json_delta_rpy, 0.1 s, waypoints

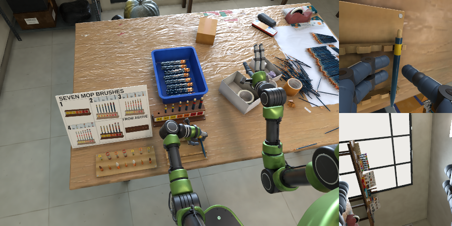R 598 -462 1159, 88 -41 26, -23 11 97, 126, tips 0 -75 146, 12 74 147, -12 74 147. L 506 -154 805, -19 -43 -88, -37 -80 47, 17, tips 0 17 145, 12 -17 147, -12 -17 147. Base. Camera 195 296 1912, 41 -32 -85, -57 -82 3

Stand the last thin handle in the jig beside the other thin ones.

{"right": {"position": {"x": 0.4, "y": 0.4, "z": 0.0}, "rotation": {"roll": -0.1, "pitch": 0.0, "yaw": 0.0}, "thumb": {"thumb_x": 0.0, "thumb_y": 0.1, "thumb_z": 0.0}, "index": {"index_x": 0.0, "index_y": -0.1, "index_z": 0.0}, "middle": {"middle_x": 0.0, "middle_y": -0.1, "middle_z": 0.0}}, "left": {"position": {"x": -2.7, "y": -6.1, "z": -12.9}, "rotation": {"roll": 0.0, "pitch": -0.2, "yaw": 0.1}, "thumb": {"thumb_x": 0.0, "thumb_y": 0.1, "thumb_z": 0.0}, "index": {"index_x": 0.0, "index_y": -0.1, "index_z": 0.0}, "middle": {"middle_x": 0.0, "middle_y": 0.5, "middle_z": 0.0}}, "base": {"forward": 0.6, "left": -0.7, "turn_left": 0.0}}
